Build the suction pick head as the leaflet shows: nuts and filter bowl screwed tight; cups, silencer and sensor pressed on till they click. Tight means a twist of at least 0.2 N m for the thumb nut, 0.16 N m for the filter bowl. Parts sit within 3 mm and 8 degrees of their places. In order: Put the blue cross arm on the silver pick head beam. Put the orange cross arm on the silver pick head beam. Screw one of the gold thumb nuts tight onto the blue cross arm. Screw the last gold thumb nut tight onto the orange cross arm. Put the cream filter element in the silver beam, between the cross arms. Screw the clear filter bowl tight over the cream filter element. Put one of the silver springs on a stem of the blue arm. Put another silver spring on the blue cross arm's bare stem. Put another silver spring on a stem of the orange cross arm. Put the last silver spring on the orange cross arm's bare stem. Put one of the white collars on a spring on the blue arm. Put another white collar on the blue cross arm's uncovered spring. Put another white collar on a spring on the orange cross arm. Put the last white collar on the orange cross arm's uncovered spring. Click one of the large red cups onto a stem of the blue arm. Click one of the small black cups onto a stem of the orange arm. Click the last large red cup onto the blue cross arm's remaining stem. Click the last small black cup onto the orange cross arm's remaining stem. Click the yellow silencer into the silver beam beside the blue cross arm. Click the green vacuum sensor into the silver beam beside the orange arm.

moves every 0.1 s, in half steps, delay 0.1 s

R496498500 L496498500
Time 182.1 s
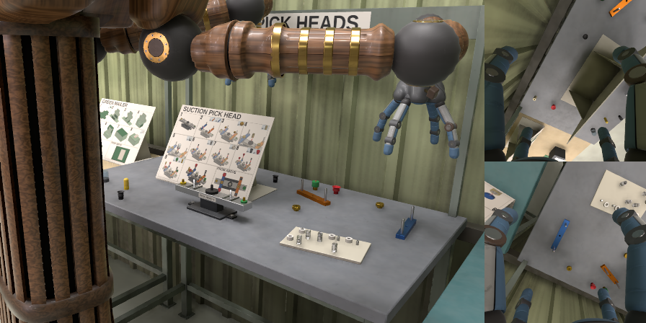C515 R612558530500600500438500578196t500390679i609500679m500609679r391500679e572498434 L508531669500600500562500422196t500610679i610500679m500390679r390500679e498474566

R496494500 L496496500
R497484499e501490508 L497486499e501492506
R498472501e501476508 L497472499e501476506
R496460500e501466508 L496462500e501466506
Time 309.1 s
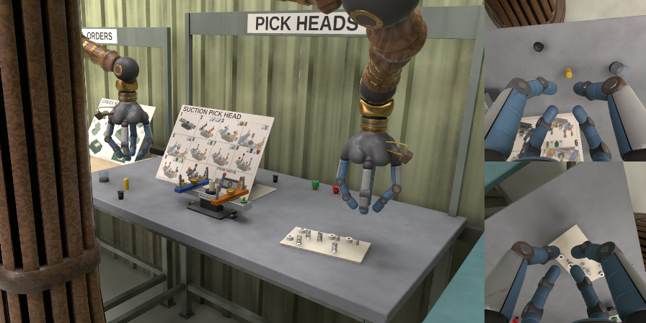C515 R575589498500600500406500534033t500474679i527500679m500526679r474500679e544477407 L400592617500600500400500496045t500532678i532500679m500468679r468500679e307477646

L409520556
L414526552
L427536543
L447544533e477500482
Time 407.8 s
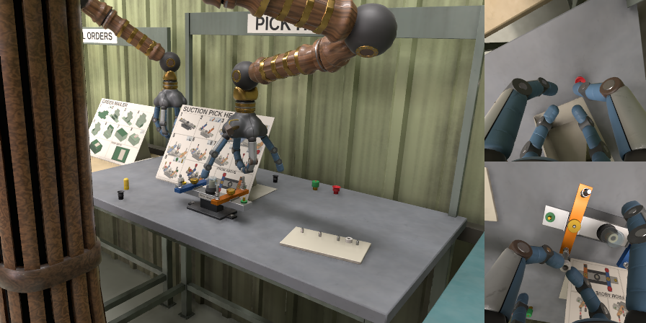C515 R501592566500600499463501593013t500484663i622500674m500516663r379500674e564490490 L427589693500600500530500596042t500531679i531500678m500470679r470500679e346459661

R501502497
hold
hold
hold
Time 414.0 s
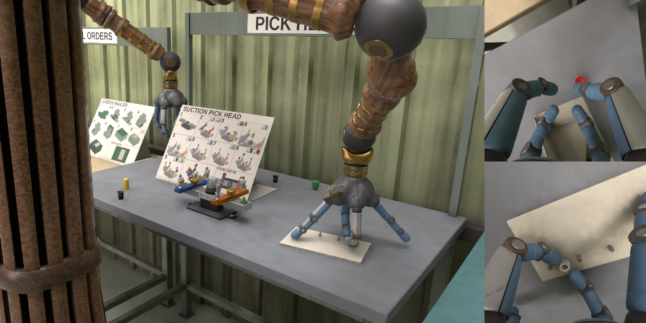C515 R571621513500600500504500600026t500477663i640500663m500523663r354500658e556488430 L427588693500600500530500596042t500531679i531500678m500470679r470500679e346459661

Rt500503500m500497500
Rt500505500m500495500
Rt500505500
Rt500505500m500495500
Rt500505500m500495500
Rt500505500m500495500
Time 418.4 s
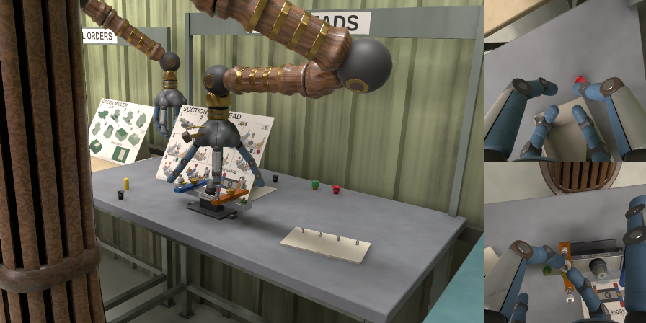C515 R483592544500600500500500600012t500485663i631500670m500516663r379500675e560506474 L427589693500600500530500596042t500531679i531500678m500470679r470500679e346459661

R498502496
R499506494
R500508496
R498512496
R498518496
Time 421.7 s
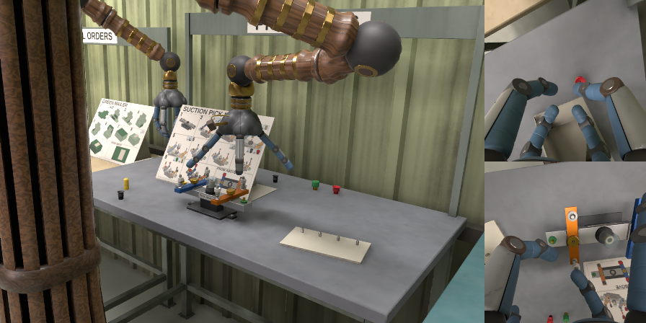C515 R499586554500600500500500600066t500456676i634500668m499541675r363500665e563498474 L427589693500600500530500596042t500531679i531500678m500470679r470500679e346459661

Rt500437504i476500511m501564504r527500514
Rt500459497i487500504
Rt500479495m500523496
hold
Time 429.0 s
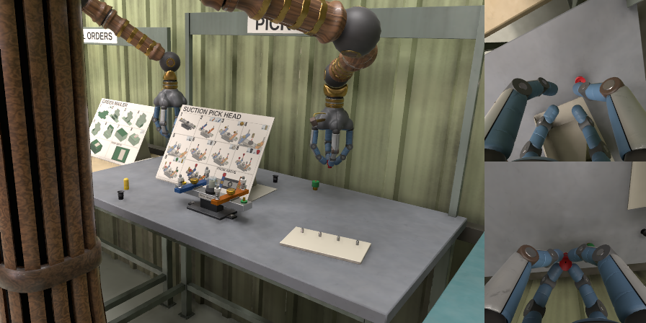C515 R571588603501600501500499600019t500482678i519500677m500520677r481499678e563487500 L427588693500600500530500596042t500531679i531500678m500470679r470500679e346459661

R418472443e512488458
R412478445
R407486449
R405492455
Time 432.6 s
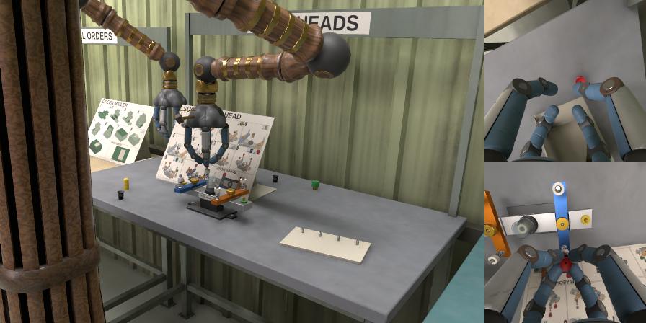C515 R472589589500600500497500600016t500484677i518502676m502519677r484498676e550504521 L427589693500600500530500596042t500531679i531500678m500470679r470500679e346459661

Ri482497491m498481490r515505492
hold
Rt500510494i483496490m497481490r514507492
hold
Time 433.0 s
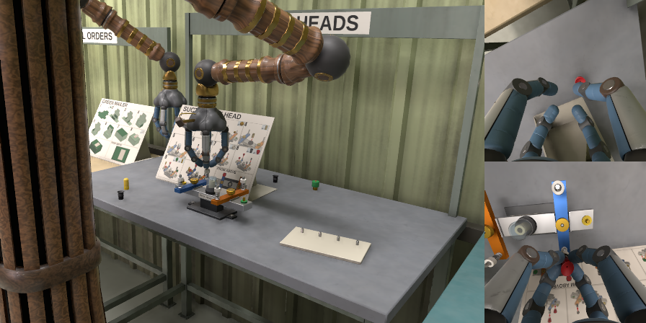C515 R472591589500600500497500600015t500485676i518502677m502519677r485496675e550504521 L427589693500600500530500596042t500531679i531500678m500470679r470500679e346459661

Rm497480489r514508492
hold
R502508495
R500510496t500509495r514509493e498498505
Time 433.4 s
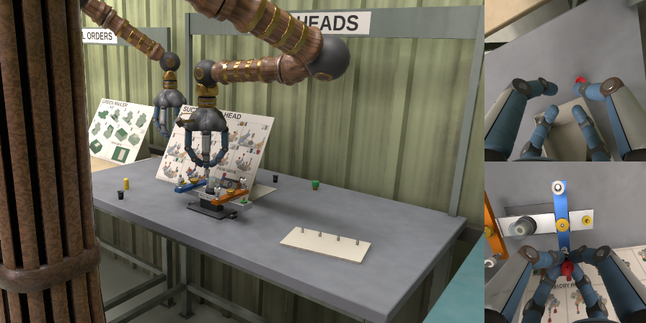C515 R472591589500600500497500600015t500486676i518502676m502520677r485496675e550505521 L427589693500600500530500596042t500531679i531500678m500470679r470500679e346459661

R500510496
R501502497t500504498i491498496m498488494r509505496
Rr509505495
Ri491499495m497488493
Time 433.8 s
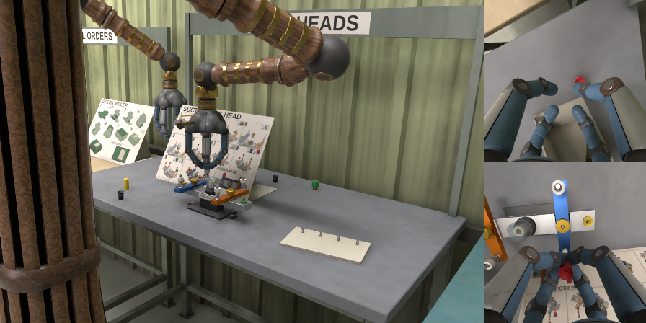C515 R472593589500600500498500600009t500487675i514500675m501515676r487500675e550504521 L427589693500600500530500596042t500531679i531500678m500470679r470500679e346459661

Rt500505497r510504494
Ri490500494
hold
Rt500506497m496487492r511503493
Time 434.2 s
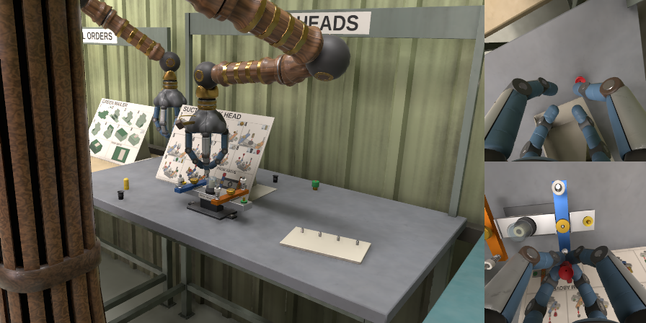C515 R472592589500600500498500600009t500487675i514500675m501515676r487500675e550504521 L427588693500600500530500596042t500531679i531500678m500470679r470500679e346459661

hold
R501500497i489500494m496486492r512503493
Rt500507496m496486491r512503492
Ri488500493r513503492
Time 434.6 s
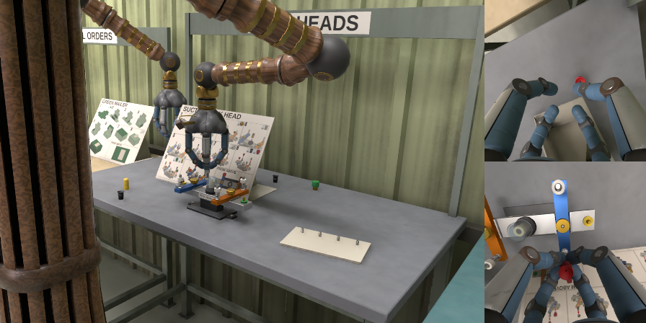C515 R472593589500600500498500600009t500487676i514500675m501515676r487500675e550504521 L427589693500600500530500596042t500531679i531500678m500470679r470500679e346459661

Rm497485491
hold
R500498496
R500490496m496485491
R501482497
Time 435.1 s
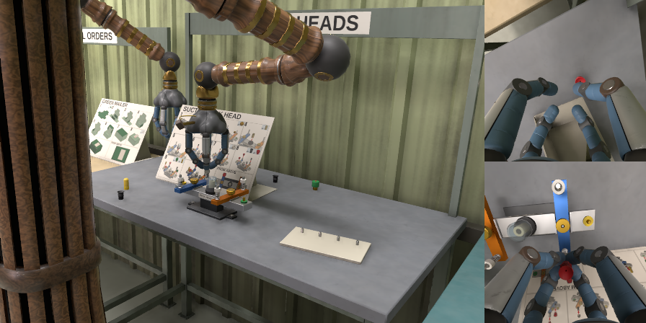C515 R472592589500600500498500600008t500488675i514501675m501515675r487500675e550504521 L427589693500600500530500596042t500531679i531500678m500470679r470500679e346459661

R501480497
R501480497
R501478497
R500480496
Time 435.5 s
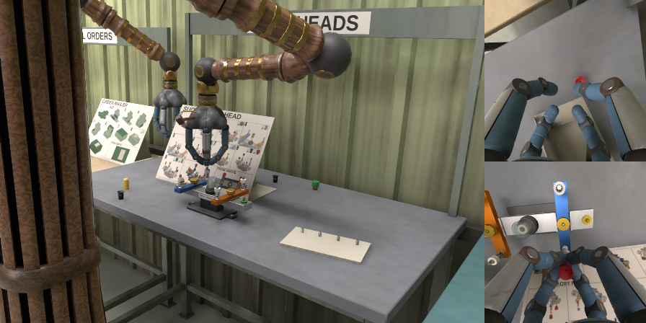C515 R473588589500600500498500600008t500488675i514501675m501515675r487499675e551502521 L427589693500600500530500596042t500531679i531500678m500470679r470500679e346459661

R498488496
hold
hold
R501500497
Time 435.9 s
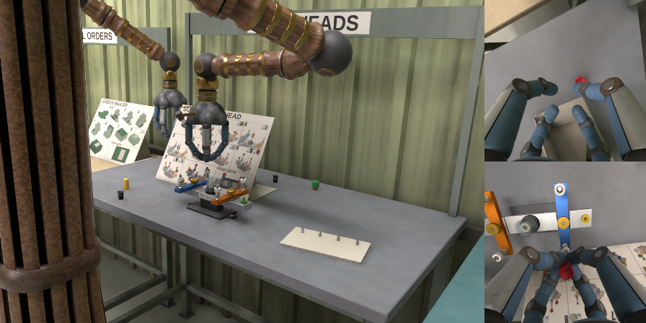C515 R472586589500600500498500600008t500488675i514501675m501515675r487499675e551502521 L427589693500600500530500596042t500531679i531500678m500470679r470500679e346459661

hold
R500502496
R500506496
R501508497
R501508497i489501494r514502492
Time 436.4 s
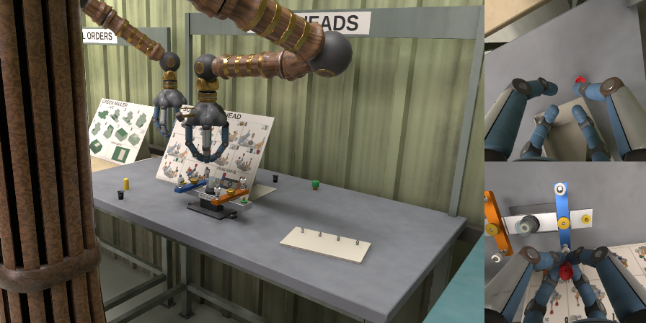C515 R473587589500600500498500600008t500488675i514501675m501515675r487499675e551502521 L427589693500600500530500596042t500531679i531500678m500470679r470500679e346459661

R498506496
R498506496
R501506497
R501506497
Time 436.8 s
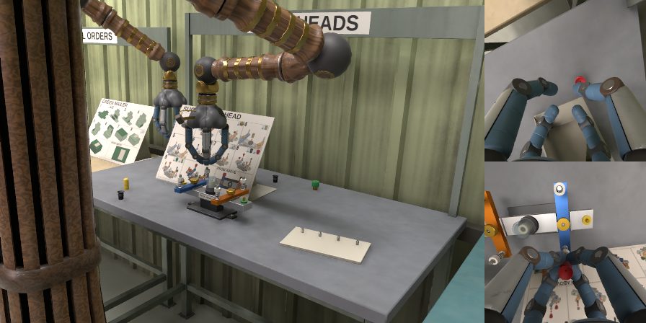C515 R472589589500600500498500600008t500488675i514501675m500515675r487499675e550503521 L427589693500600500530500596042t500531679i531500678m500470679r470500679e346459661

R501508497
R501508497
R501508497
R501508497
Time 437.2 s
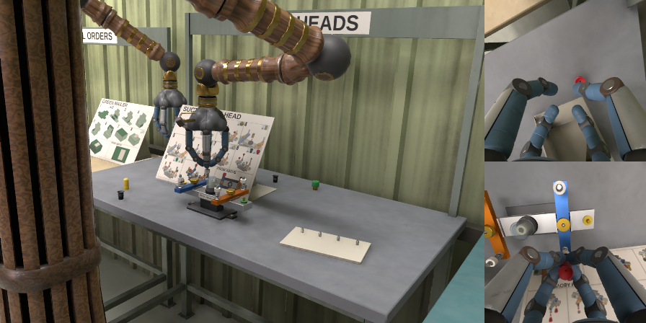C515 R473591589500600500498500600008t500488675i514501675m500515675r487499675e550504521 L427589693500600500530500596042t500531679i531500678m500470679r470500679e346459661

hold
R498500496
hold
Ri490499494r514504491
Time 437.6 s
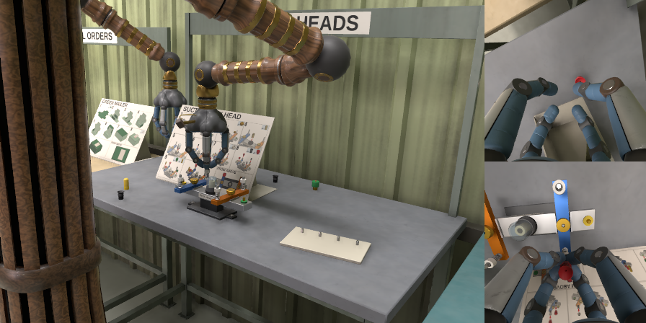C515 R472592589500600500498500600008t500488675i514501675m500515675r487499675e550505521 L427589693500600500530500596042t500531679i531500678m500470679r470500679e346459661

hold
hold
R501502497
R501504497
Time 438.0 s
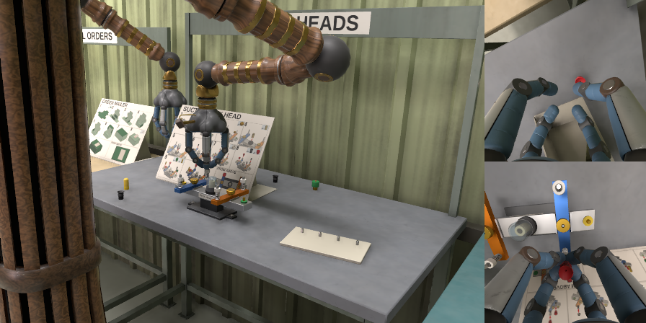C515 R472592589500600500498500600008t500488675i514501675m500515675r487499675e550505521 L427589693500600500530500596042t500531679i531500678m500470679r470500679e346459661

hold
R500500496
hold
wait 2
R499490498e501490508
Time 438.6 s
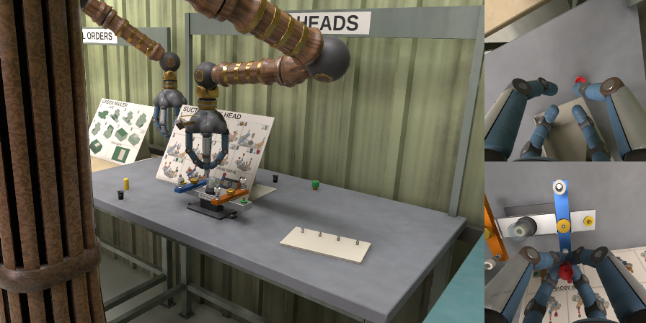C515 R472593589500600500498500600008t500488675i514501675m500515675r487499675e550505520 L427589693500600500530500596042t500531679i531500678m500470679r470500679e346459661

R499482498
R501478497
R501478497
R501480497
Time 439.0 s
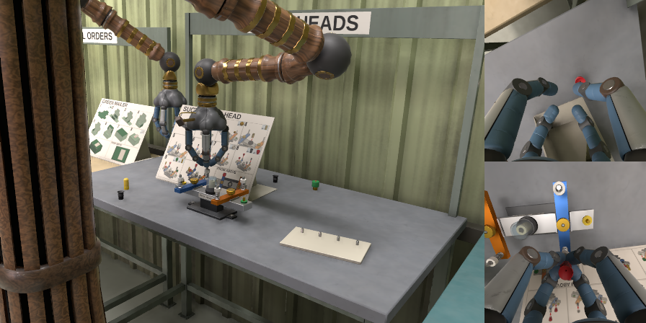C515 R472589589500600500498500600008t500488675i514501675m500515675r487499675e551503521 L427589693500600500530500596042t500531679i531500678m500470679r470500679e346459661

R501482497
R500488496
hold
hold
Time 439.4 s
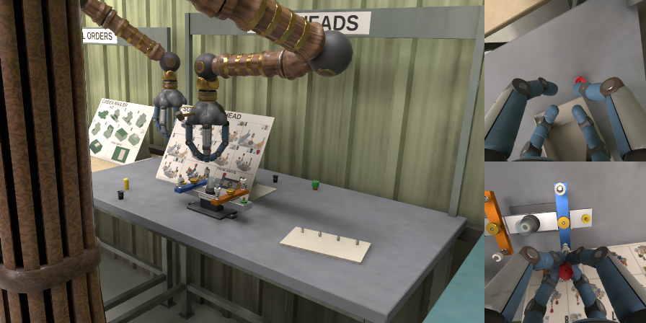C515 R473586589500600500498500600008t500488675i514501675m500515675r487499675e551502521 L427589693500600500530500596042t500531679i531500678m500470679r470500679e346459661

hold
R500502500
R501506502
R502506499
R501506497
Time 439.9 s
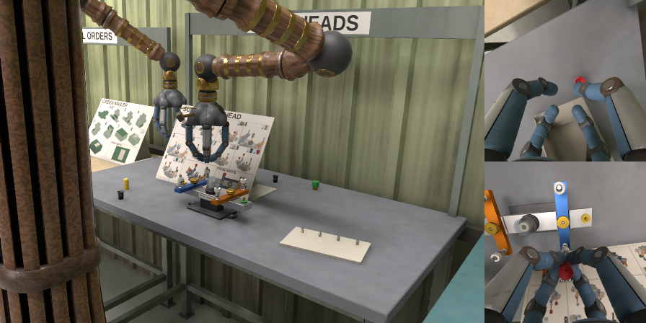C515 R473587589500600500497500600008t500488675i514501675m500515675r487499675e551502522 L427589693500600500530500596042t500531679i531500678m500470679r470500679e346459661

R500506496
R498508496
R499508498
R501506497
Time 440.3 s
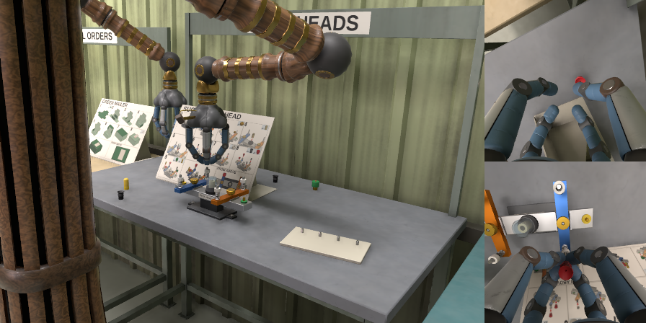C515 R472589589500600500498500600008t500488675i514501675m500515675r487499675e550503521 L427589693500600500530500596042t500531679i531500678m500470679r470500679e346459661

R501506497
R500508496
R500508496
R501508497
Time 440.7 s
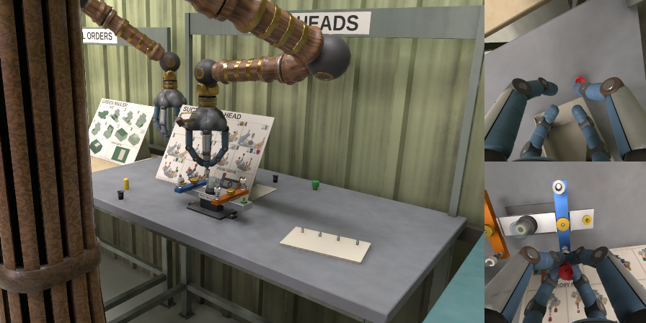C515 R473591589500600500498500600008t500488675i514501675m500515675r487499675e550504521 L427589693500600500530500596042t500531679i531500678m500470679r470500679e346459661

hold
Rt499507496m497484490r515503490
hold
hold
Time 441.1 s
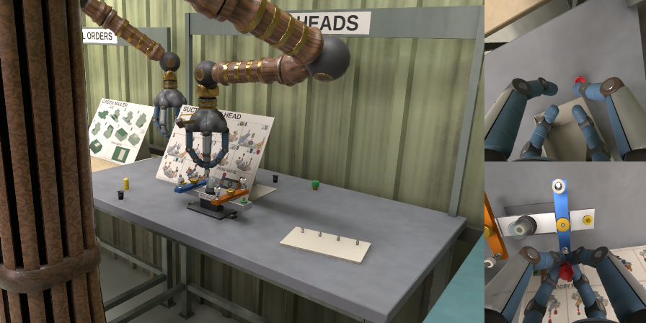C515 R473592589500600500498500600008t500488676i514501675m500515675r487499675e550505521 L427589693500600500530500596042t500531679i531500678m500470679r470500679e346459661

R501502497
R501504497
hold
hold
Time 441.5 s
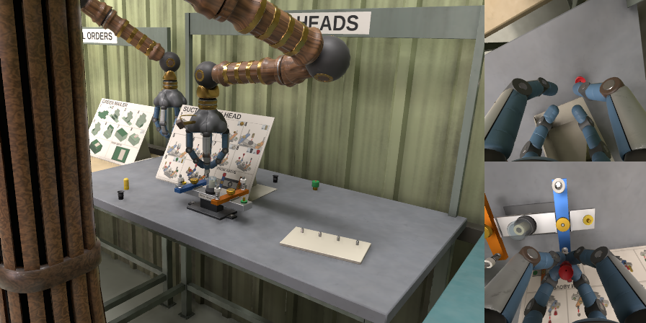C515 R473592589500600500498500600008t500488676i514501675m500515675r487499675e550505521 L427589693500600500530500596042t500531679i531500678m500470679r470500679e346459661

R498500496
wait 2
Rt499507496i491499495
R501498497
R501490497
R500482496e502486505
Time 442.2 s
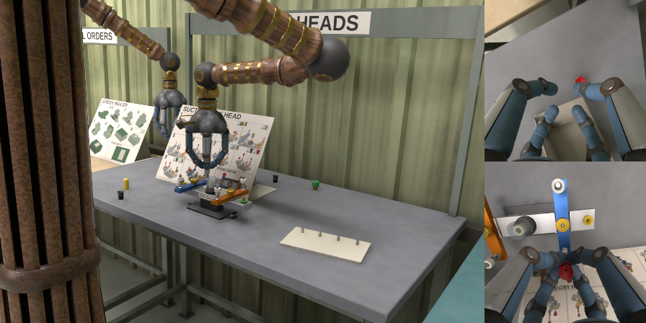C515 R473592589500600500498500600008t500487676i514501675m500515675r487499675e550505521 L427589693500600500530500596042t500531679i531500678m500470679r470500679e346459661

R500478496
R501478497
R498480496
R498480496
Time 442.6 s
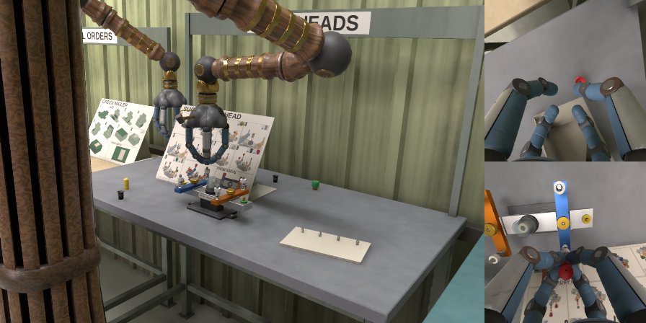C515 R472587589500600500498500600008t500487676i514501675m500515675r487499675e551502521 L427589693500600500530500596042t500531679i531500678m500470679r470500679e346459661

hold
hold
hold
R498502496
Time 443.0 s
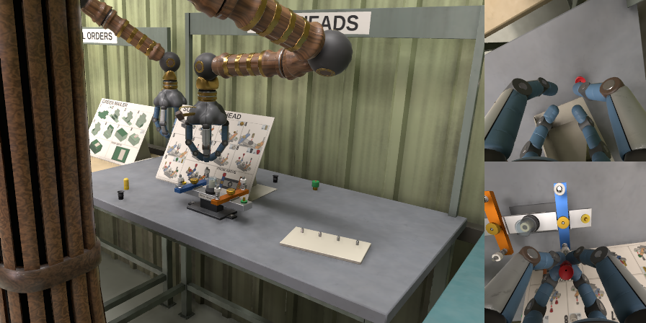C515 R472586589500600500498500600008t500487676i514501675m500515675r487499675e551501522 L427589693500600500530500596042t500531679i531500678m500470679r470500679e346459661

R498506496
R498508496
R498506496
R500506496
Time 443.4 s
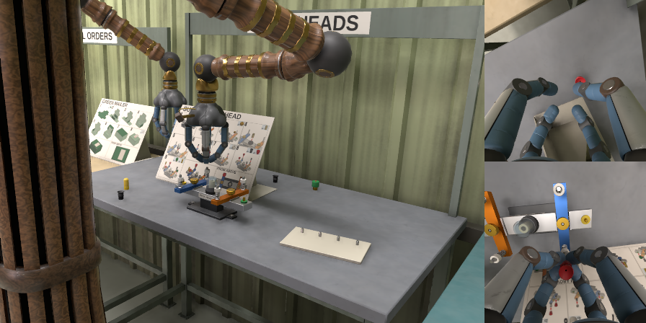C515 R472588589500600500498500600008t500487676i514501675m500515675r487499675e550502522 L427589693500600500530500596042t500531679i531500678m500470679r470500679e346459661

R501506497
R501506497
R501506497
R501508497
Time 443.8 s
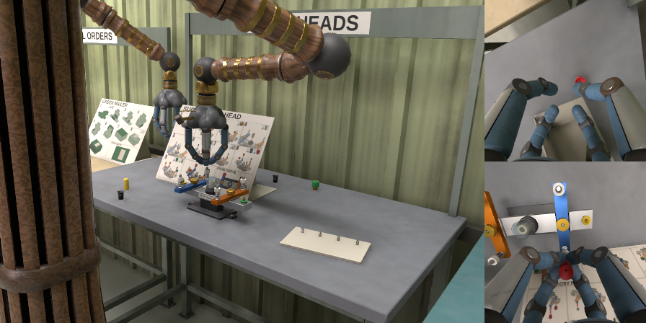C515 R472589589500600500498500600008t500487676i514501675m500515675r487499675e550503521 L427589693500600500530500596042t500531679i531500678m500470679r470500679e346459661

R501508497
R501508497
R500508496
hold
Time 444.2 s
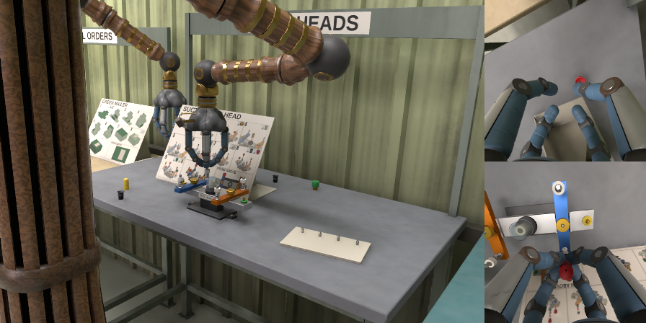C515 R472591589500600500498500600008t500487676i514501675m500515675r487499675e550505521 L427589693500600500530500596042t500531679i531500678m500470679r470500679e346459661

hold
R499500498
hold
hold
hold
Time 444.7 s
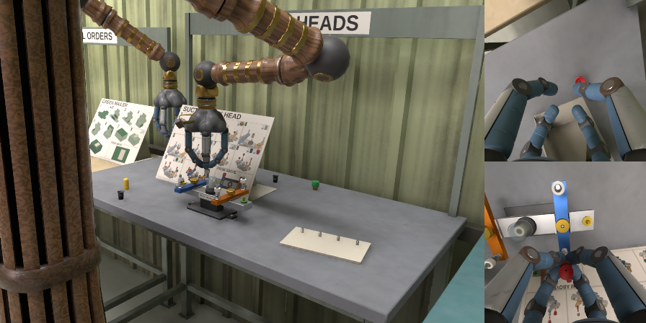C515 R472592589500600500498500600008t500487676i514501675m500515675r487499675e550505521 L427589693500600500530500596042t500531679i531500678m500470679r470500679e346459661

R500502496
R500504496
hold
hold
hold
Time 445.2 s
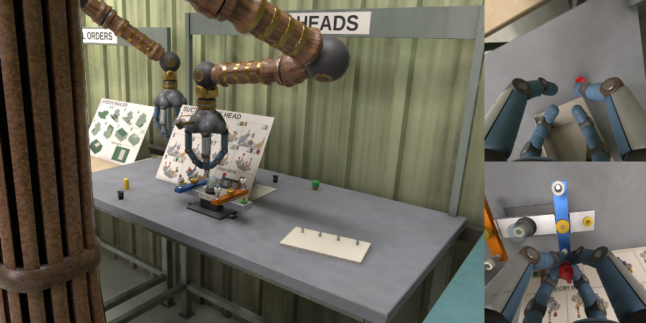C515 R472592589500600500498500600008t500487676i514501675m500515675r487499675e549505521 L427589693500600500530500596042t500531679i531500678m500470679r470500679e346459661

R501490497
R501482497
R501478497e505484506
R501478497
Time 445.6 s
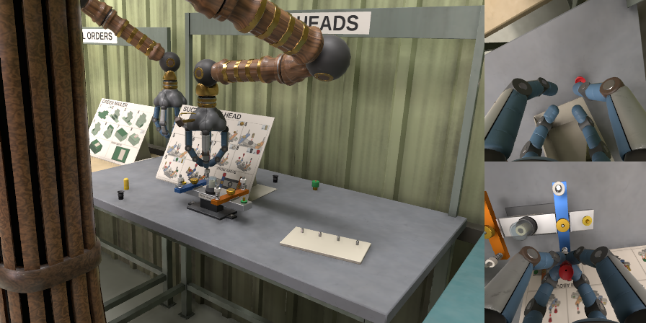C515 R472590589500600500498500600008t500487676i514501675m500515675r487499675e550503521 L427589693500600500530500596042t500531679i531500678m500470679r470500679e346459661

R501478497
R500482496
R500488496
hold
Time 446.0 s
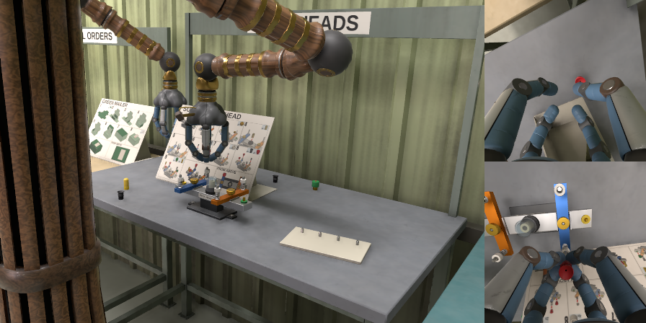C515 R472586589500600500498500600008t500487676i514501675m500515675r487499675e551502521 L427589693500600500530500596042t500531679i531500678m500470679r470500679e346459661

hold
R501500497
hold
R501504497
R500508496
R500508496
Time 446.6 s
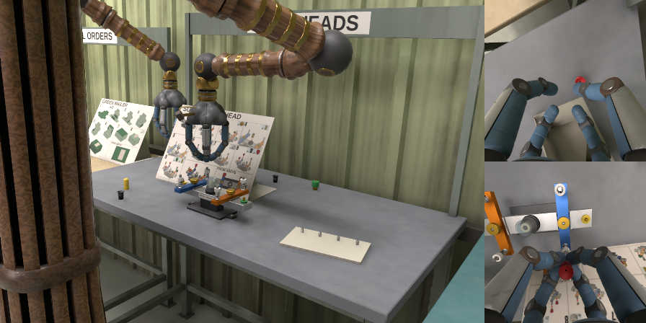C515 R472587589500600500498500600008t500487676i514501675m500515675r487499675e551502521 L427589693500600500530500596042t500531679i531500678m500470679r470500679e346459661

R501506497
R501506497
R500506496
R500506496
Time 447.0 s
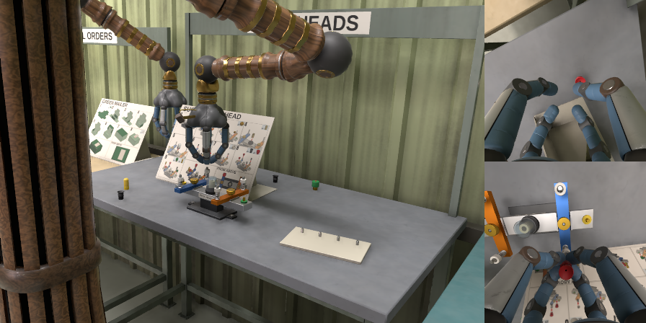C515 R473588588500600500498500600008t500487676i514501675m500515675r487499675e551503521 L427589693500600500530500596042t500531679i531500678m500470679r470500679e346459661

R501508497
R501508497
R499508498
R499508498t499506496m497483489r514504491
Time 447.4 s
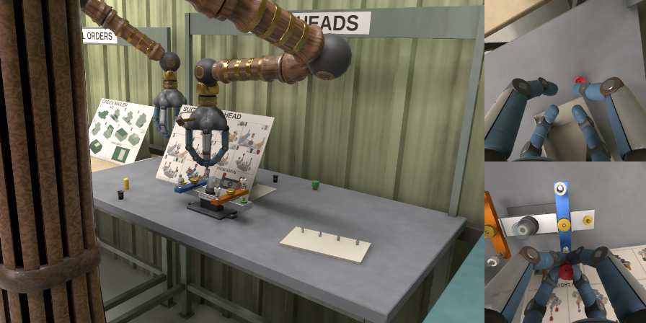C515 R473590588500600500498500600008t500487676i514501675m500515675r487499675e550504521 L427589693500600500530500596042t500531679i531500678m500470679r470500679e346459661

R501508497
Rt499507496
R500500496
hold
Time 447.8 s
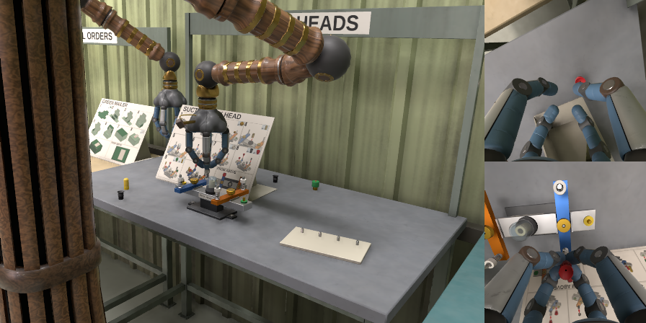C515 R473592588500600500498500600008t500487676i514501675m501515675r487499675e550505521 L427589693500600500530500596042t500531679i531500678m500470679r470500679e346459661

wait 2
R501502497
R501504497
hold
R498500496
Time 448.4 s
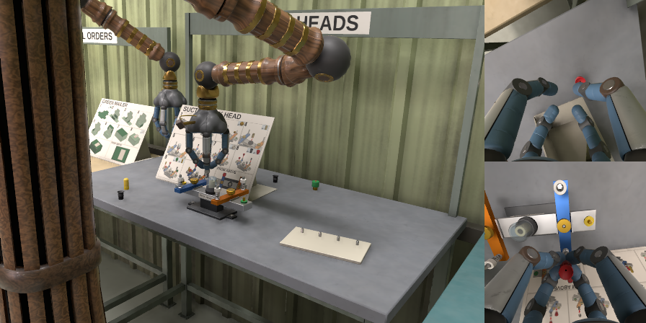C515 R473593588500600500498500600008t500487676i514501675m501515675r487499675e550505520 L427589693500600500530500596042t500531679i531500678m500470679r470500679e346459661

hold
hold
hold
R501490497
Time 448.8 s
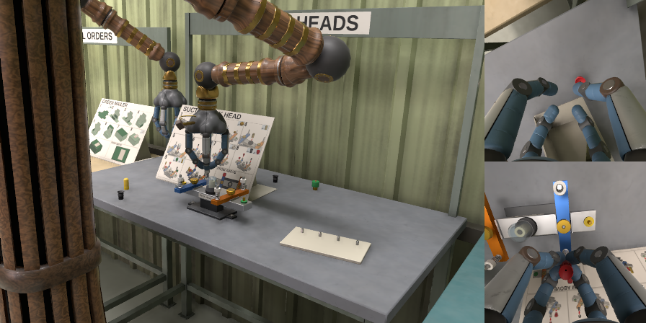C515 R472593588500600500498500600008t500487676i514501675m501515675r487499675e550505521 L427589693500600500530500596042t500531679i531500678m500470679r470500679e346459661

R501482497
R499478498
R500478500e501486508
R500478500e503484507
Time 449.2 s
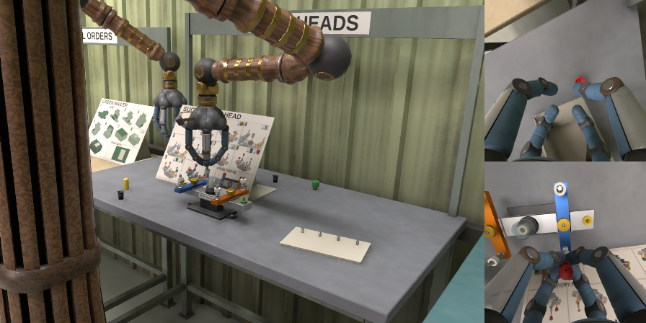C515 R472588589500600500498500600008t500487676i514501675m501515675r487499675e550503521 L427589693500600500530500596042t500531679i531500678m500470679r470500679e346459661

R499480498
Rt499507496i491500495m496484490r514503491
R501496497
hold
